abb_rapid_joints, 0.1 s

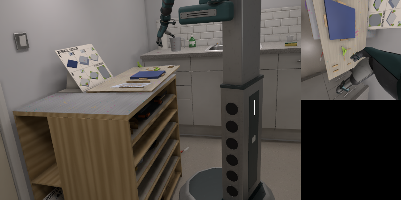R joints 29 54 88 10 -88, 602 -335 1083, 2 -70 -72, 65 56 -52, 96, tips 15 -10 124, 21 102 125, 4 104 125. Torso joints 906. Base. Camera -603 1275 1227, 64 -72 -28, -76 -64 -9
MoveAbsJ [28.7,54.2,88.3,10.0,-88.0], vmax, fine, tool0;
g_MoveTo 96.0;
Set_thumb [15.1,-10.3,123.5];
Set_index [21.0,102.0,125.4];
Set_middle [4.0,103.6,125.4];
Set_torso [905.7];
Set_base [0.0,0.0,0.0];

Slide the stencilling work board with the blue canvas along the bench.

MoveAbsJ [24.9,55.2,85.8,14.4,-70.6], vmax, fine, tool0;
g_MoveTo 74.1;
Set_thumb [15.0,4.7,124.5];
Set_index [21.0,90.0,125.4];
Set_middle [4.0,91.6,125.4];
